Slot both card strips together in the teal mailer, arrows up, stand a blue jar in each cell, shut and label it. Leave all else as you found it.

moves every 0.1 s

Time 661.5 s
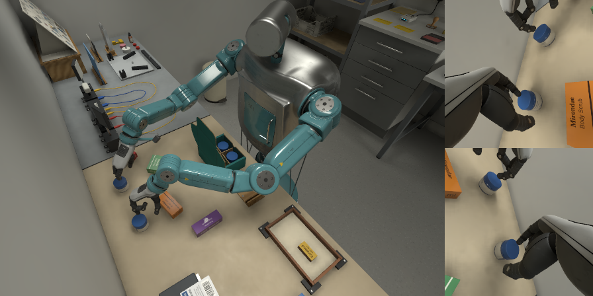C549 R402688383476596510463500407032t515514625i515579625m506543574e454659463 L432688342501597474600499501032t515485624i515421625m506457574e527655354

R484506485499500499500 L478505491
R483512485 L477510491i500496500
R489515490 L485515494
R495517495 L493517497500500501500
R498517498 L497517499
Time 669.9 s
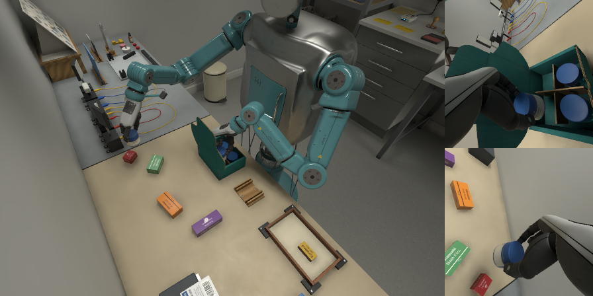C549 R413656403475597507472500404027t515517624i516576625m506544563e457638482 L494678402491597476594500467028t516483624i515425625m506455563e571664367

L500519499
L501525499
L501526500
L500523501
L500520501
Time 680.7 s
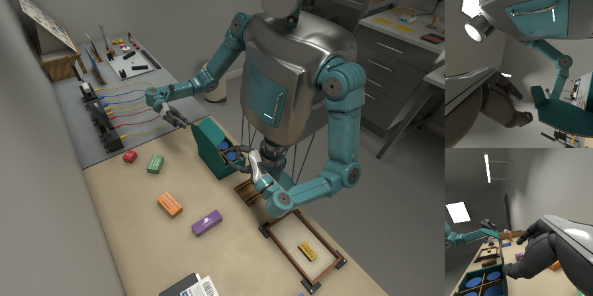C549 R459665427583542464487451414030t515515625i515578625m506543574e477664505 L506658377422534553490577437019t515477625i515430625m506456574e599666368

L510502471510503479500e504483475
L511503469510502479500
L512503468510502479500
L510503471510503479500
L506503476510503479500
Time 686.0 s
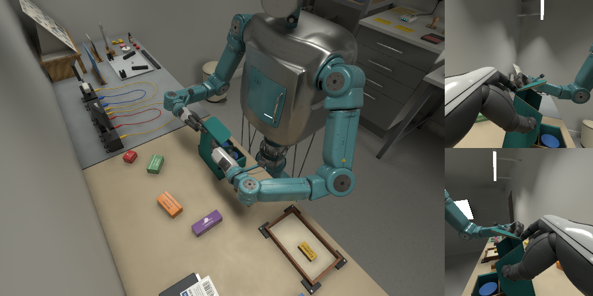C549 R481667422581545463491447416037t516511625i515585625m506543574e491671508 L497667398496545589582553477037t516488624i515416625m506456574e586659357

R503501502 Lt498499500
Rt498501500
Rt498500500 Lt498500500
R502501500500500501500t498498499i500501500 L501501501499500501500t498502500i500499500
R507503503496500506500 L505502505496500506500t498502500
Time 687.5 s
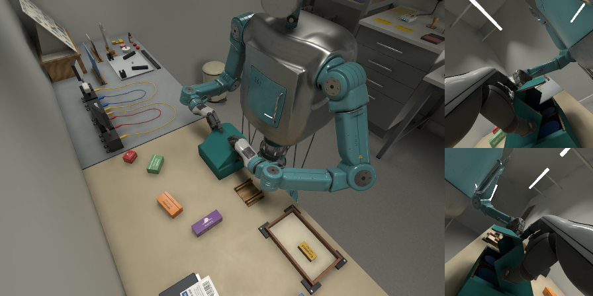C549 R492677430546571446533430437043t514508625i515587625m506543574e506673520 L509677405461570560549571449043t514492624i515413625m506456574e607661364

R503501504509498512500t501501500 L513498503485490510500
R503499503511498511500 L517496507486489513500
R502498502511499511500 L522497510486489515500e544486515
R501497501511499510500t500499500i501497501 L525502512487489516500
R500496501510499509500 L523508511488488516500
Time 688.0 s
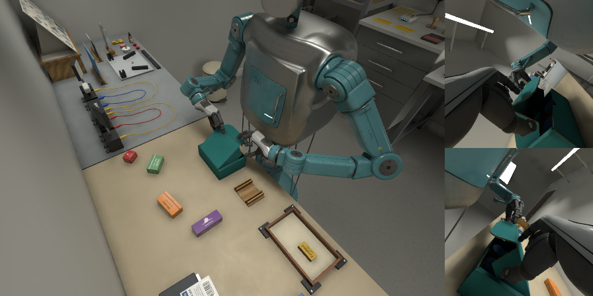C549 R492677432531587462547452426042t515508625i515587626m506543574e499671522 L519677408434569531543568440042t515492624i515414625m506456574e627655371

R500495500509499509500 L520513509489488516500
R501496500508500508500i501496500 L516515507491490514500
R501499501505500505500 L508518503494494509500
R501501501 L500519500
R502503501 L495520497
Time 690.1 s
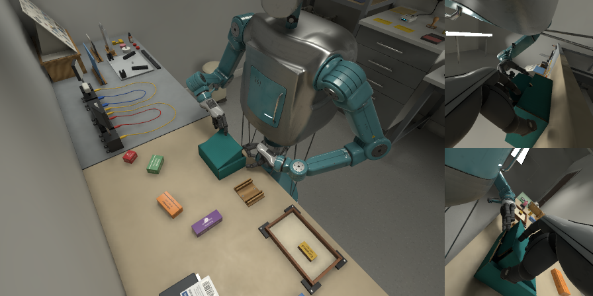C549 R494680435517596479551473418044t515507625i515589625m506543574e496670523 L521694409420559515539568438040t515492624i515417626m506456574e633660396

R503500502510503506500 L503498502
R504503501510502506500i501495501 L501500500i498499499
R504505501510502506500 L504499497
R505507502510502506500i501495501 L513495493i499498499
R506509502510503506500 L521489485i499498500e518484493
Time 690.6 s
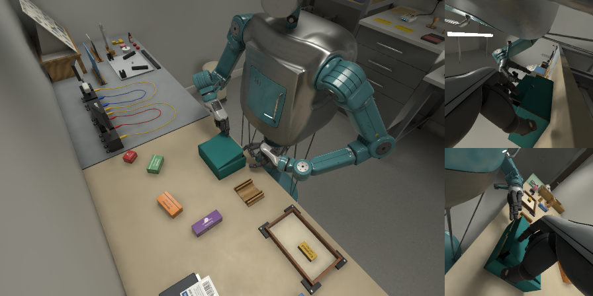C549 R496682436505600496549494413042t515507625i515586626m506543574e492670519 L525692407420559515539568438041t515492624i514416625m506456574e635658397

R506510501510503506500i501496500 L524484475i501498500
R505510500510502506500 L519480464501498500500
R504509500510502505500 L509478455503493500500
R503509500510502505500 L498482448505488500500e502495490
R503508499510503506500i500499500 L488489444507484499500
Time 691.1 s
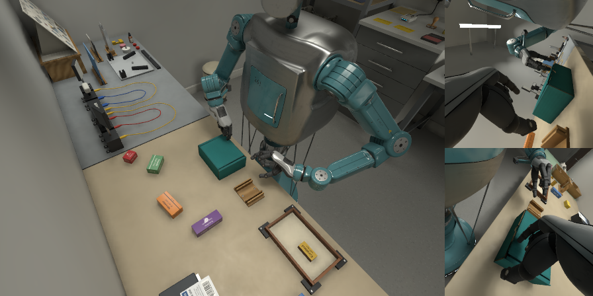C549 R498687437495599514544515411041t515507625i516584625m506543574e491670513 L530683384419559508546571447041t515492624i515414625m506456574e642651391

R503506498509503506500e493499485 L482494441507482499500
R502504498508502505500i499500500e489497487 L480496441508481500500
R501502499506501503500i500501500e491497491 L481495442508481500500
R500503500 L481495442508481500500
R498499500i500503500e494497499 L480495441507482500500
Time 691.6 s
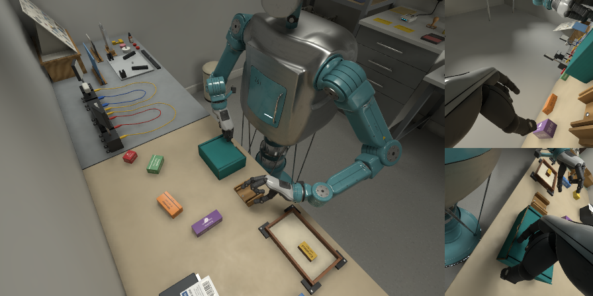C549 R499687437490597524540526412040t515508625i515583625m506543574e488669507 L520680352420559490560577476041t515492624i515414625m506456574e634656385

R495492500e485493497 L480495441507482499500
R486485497e473486495 L480496441508481499500
R474482494e464479495 L480496442508481500500
R468484493e463476497 L479496442508481500500
R471487493e469477499 L479496442508481499500
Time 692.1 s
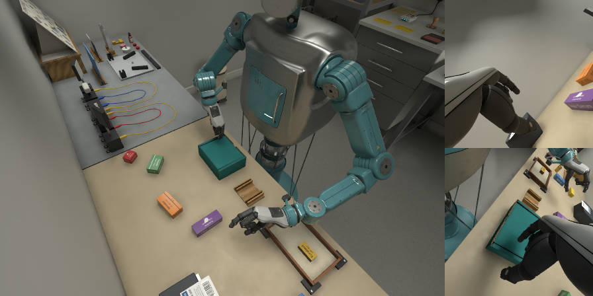C549 R488680434489596524540527412042t515508625i515586625m506543574e474661505 L510678320426562474563578509041t515492624i515414625m506456574e623658371

R480492495e479484500 L479496442508481499500
R491496498e491492501 L480496443507482499500
L482499450506484499500
L484501462504488499500
L489503477503493499500
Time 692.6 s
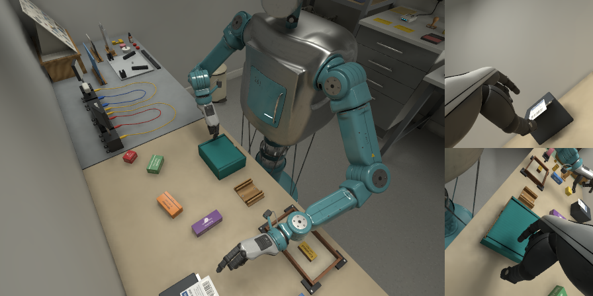C549 R484678434490596524540526412042t515508625i515586625m506543574e469657505 L501677295436567462558575533041t515492624i515414625m506456574e609653355

L494502490
hold
L500501501
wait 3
L500501501
hold
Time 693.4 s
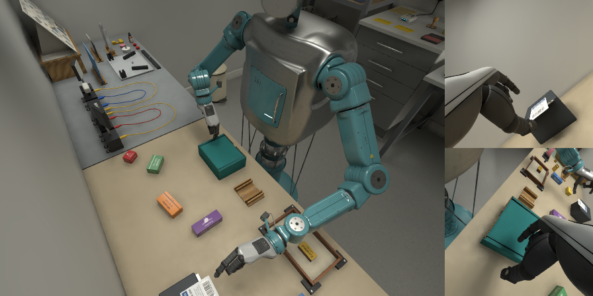C549 R484678434490596524540526412042t515508625i515586625m506543574e469657505 L500677293436567462558574535041t515492624i515414625m506456574e607653353

hold
hold
L494506496500499500500t500495500i500507501
L487513492
L483516490499499500500
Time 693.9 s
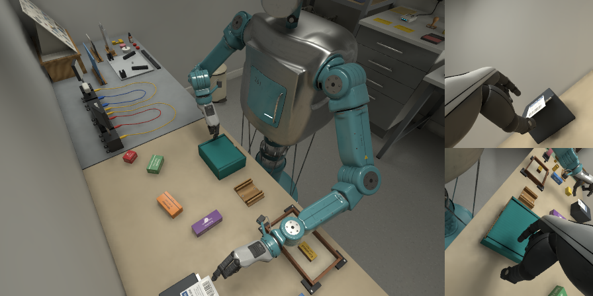C549 R484678434490596524540526412042t515508625i515586625m506543574e469657505 L497681291437567462557574535035t515488624i515420626m506456574e603655355

L484515490t500497500i500505500
L487512492t500497500i500506500
L490510494t500497500i500506500
L492510494t500496500i500506500
L492509495t500496500i500507500
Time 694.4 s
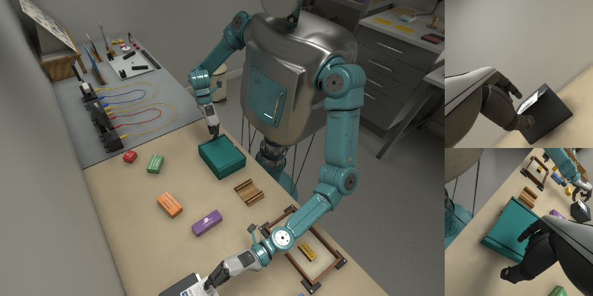C549 R484678434490596524540526412042t515508625i515586625m506543574e469657505 L491687287437567461557574535026t515483624i515428626m506456574e590661358

L495506497t500496500i500507500
L498502499t500496500i500507500
L500500500t500496500i500507500
Lt500495500i500507500
Lt500495500i501507500
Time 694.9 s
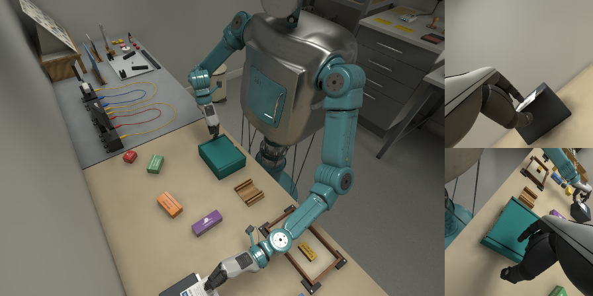C549 R484678434490596524540526412042t515508625i515586625m506543574e469657505 L490688287437567461557574535014t515477624i515439626m506456574e587661359

Lt500495500i501507499
Lt500495500i501507499
Lt500495500i501506500
Lt500495500
Lt500495500i500504500
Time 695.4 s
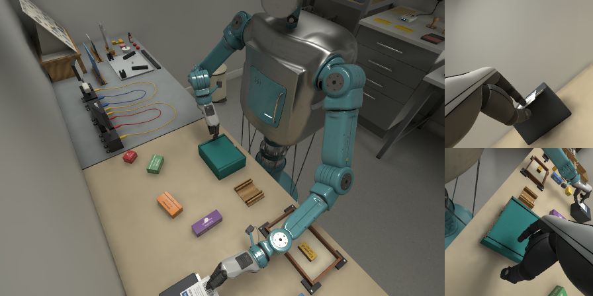C549 R484678434490596524540526412042t515508625i515586625m506543574e469657505 L490688287437567461557574535003t515470625i517447626m506456574e587661359

Lt500494500i500502500
Lt500494500
Lt500493500
Lt500495499i500504499
Rt500501499i500497500 Lt500492497i501508497m500500498
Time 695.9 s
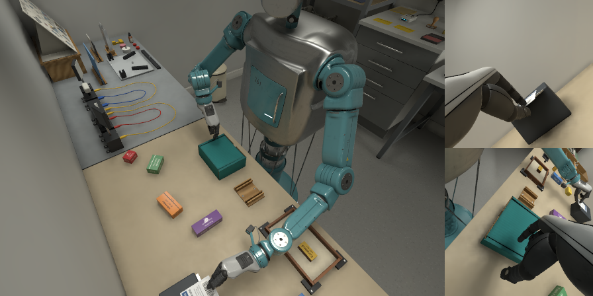C549 R484678434490596524540526412042t515508625i515586625m506543574e469657505 L490688287437567461557574535000t515467625i517449626m506456574e588661359

Rt500507499i500494500 Lt501488496i502511496m500500497
R500501500499501500500t500509500 L499500499i502511496m500500497
Rt500504500i500495500 L498496499m500500497
Rt500503500i500496500 L498490499m500500497
Rt501500500i500498500 L497482498m500500497
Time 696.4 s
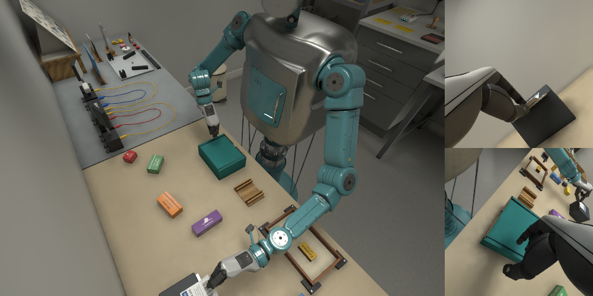C549 R484678434490597523539526412030t515515624i515578625m506543574e469657505 L489685286437567461557574535000t515462624i517451625m506456569e589660357

Rt500505500i500494500m500500498 L497475499t501491497i502511495m500500497
Rt500499500i500499500m500501500 L499467505500502501500i502511496m500500497
Rt500504500i500496500m500500499 L502465513500506501500
Rt500499500i500502500m500500501 L506472531500513502500m500500497
L508482548501520502500
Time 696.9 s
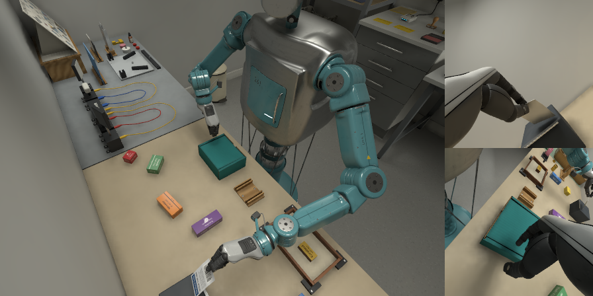C549 R484678433490597523539526412027t515517624i515575625m506544574e469657505 L490670296431566469560575528000t515462624i518452625m506456565e600648347

Rt500499500 L508491558501524503500e526504510
L508495559500524503500i501509496m500499498e520509514
L507497560500524504500e516510515
L507496560500524503500
L508496560501525503500
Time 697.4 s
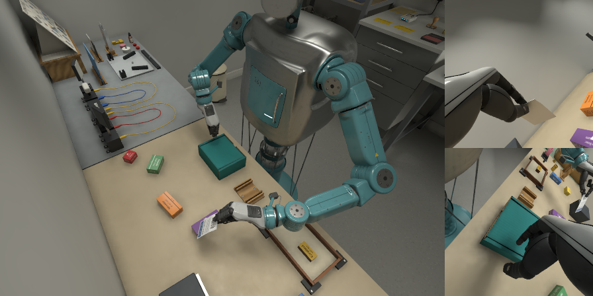C549 R484678434490597523539526412028t515517624i515577625m506544574e469657505 L494667328422562502562578501000t515462624i518452625m506455563e611650352

L508498560501525503500
L509502559500526504500
L510507558500527504500e497508507
L509511558501526504500e493508506
L507512559501525504500e489509506
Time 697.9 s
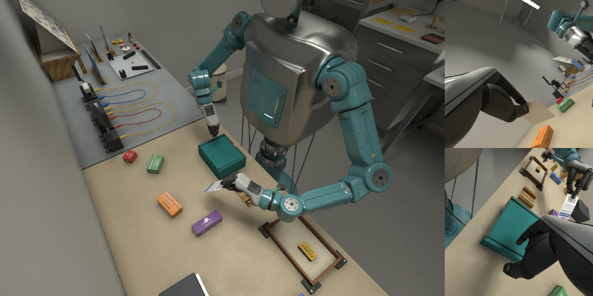C549 R484678434490597523539526412028t515517624i515577625m506544574e469657505 L498669361427557538552582475000t515462624i518452625m506455562e611654356

L504510560501523503500e487510505
L501506560500521502500t502492497
L499502561500520502500
R500499500 L497500561500518503500
L496501560500517502500e478511507
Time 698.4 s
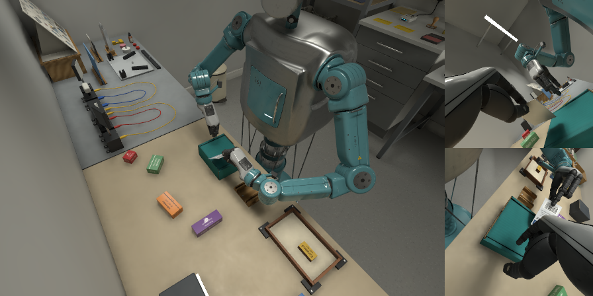C549 R484678434490597523539526412028t515517624i515577625m506544574e469657505 L499671394443554562536584459000t516462623i518452625m506455562e603659360

L495502557500515502500e476510507
L495506545500511501500
L497509531501508501500
L499507515
hold
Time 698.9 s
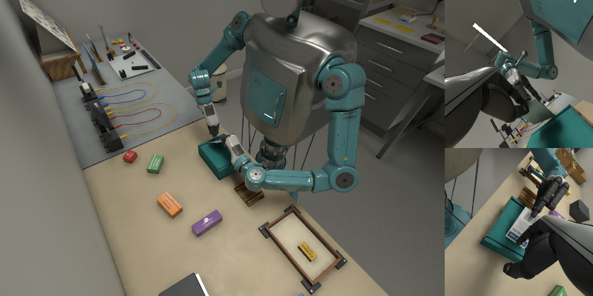C549 R484678434490597523539526412028t515517624i515577625m506544574e469657505 L497674412452552570527585455000t516462623i518452625m506455562e594664364

L500501500
Lt503491498
L500501499
L502504496500500498500
R500501499 L504508493501499497500
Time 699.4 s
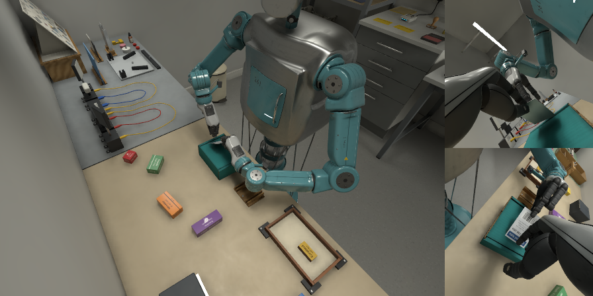C549 R484678434490597523539526412028t515517624i515577625m506544574e469657505 L498676411453553570529585455000t516462624i518452625m506455562e595664364

R504506494 L504511493502499497500
R509511489500499501500 L503511495502499498500
R509513487 L503511495
R508514489 L504512495500500499500
R506513492 L504512495
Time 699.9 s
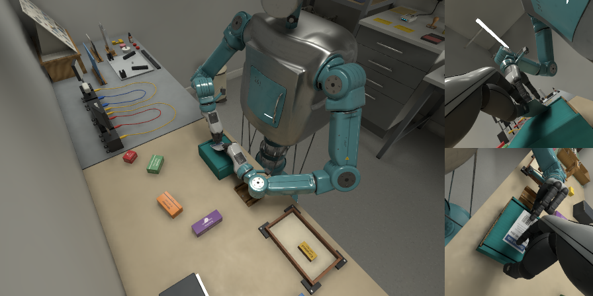C549 R488684428489596524540526412028t515517624i515577625m506544574e471659502 L500682408454553571532585458000t516462624i518452625m506455562e596665365

R503512495 L503510496
R502510498 L501507498
R501508500
R500506501
L500500500
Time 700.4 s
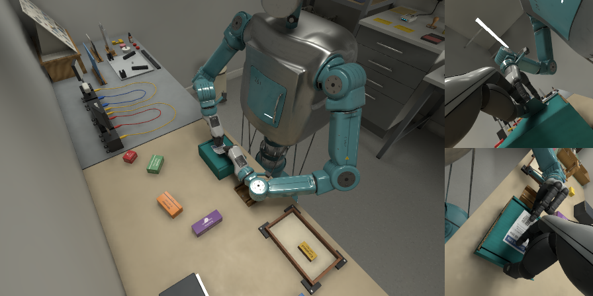C549 R489687427489597522540525412027t515517624i516574625m506544574e473660502 L501684407454553571532585457000t516462624i518452625m506455562e596665366

Ri500504501
Ri499505501
Lt502493498i500507497
Ri499506501 Lt501498499i500502499
Lt500501500i501500500
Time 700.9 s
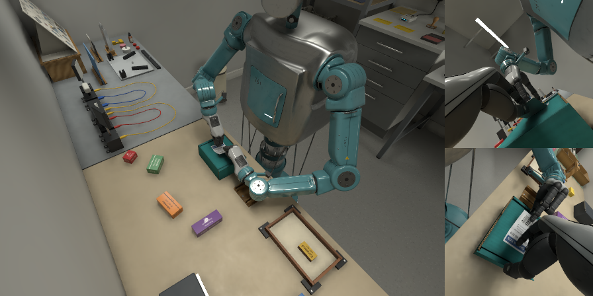C549 R489687427489597522540525412027t515517624i515574625m506544574e473660502 L501684408454553571532585457000t516462624i517451625m506455562e596665366

Ri500507501 Lt500502500i500499500
Lt500502500i500498500
Ri500508501 Lt500503500i500497500
Lt500506500i499492500m500500502
Ri499509501 Lt500512500i498486500m500501506
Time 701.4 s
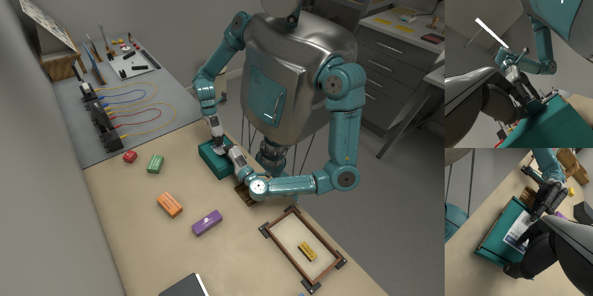C549 R489687427489597522540525412027t515517624i516574625m506544574e473660502 L501684408454553571532585457003t515468624i517445625m506455564e596665366

Lt500513500i498487501m500503505
Ri499510501 Lt500511500m500500505
Ri499510501 Lm500499504
Ri499511501 Li499499500m500499504
hold
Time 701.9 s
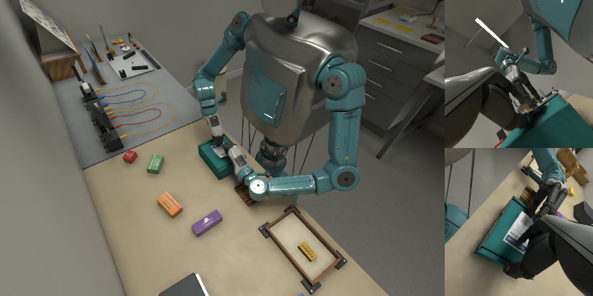C549 R489687427489597522540524412027t515517624i515575625m506544574e473660502 L500684408454553571532585457020t515480624i515434626m507456572e596665366

R499505501 L501500498t501499500m500500502
R499504501i499512500 L502500496t501498500m500500502
L503500494t501497500
L504500493
L505499492t500498500
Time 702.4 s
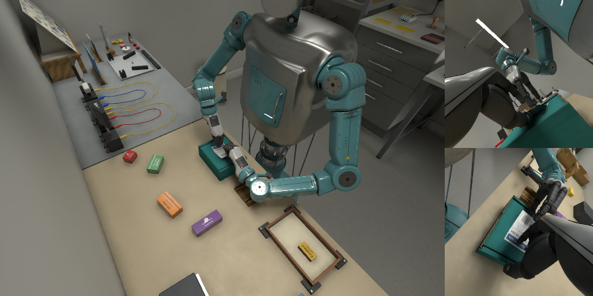C549 R489687427489597522540524412030t515517624i515580625m506544574e473660502 L502684406453553571532585457017t515477624i515434626m507456574e597665366

L506498490
L508495486t500498500e508492490
R499505501i500502501 L511491481
R501500499i500501501 L512486478t500497500
R503496496i500501501 L512482474t500497500
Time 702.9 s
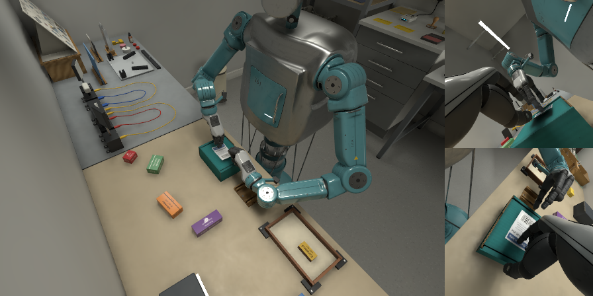C549 R489686427489597523540525412031t515517624i515583626m506544574e473660501 L507679397454553571532585457014t515474624i515434626m507456574e602661361

R506497490i500499500 L513475468
R508500487i500495499 L515470465
R507505491i501495499 L516470464e513478481
R503508496i501496499 L514472467e511479482
Ri500498500 L510477474e508485488
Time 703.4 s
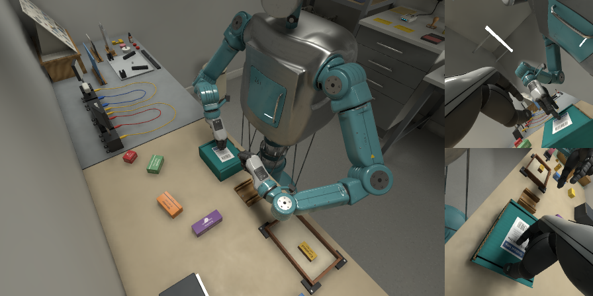C549 R492687422489597523540525412028t515517624i515576625m506544574e474661496 L515664379453553571532584457012t515473624i515434626m507456574e608651352

R500503501501500500500 L507484482e504494496
R501499500 L503493490
R502495497 L501498497
R506495491
R508499488
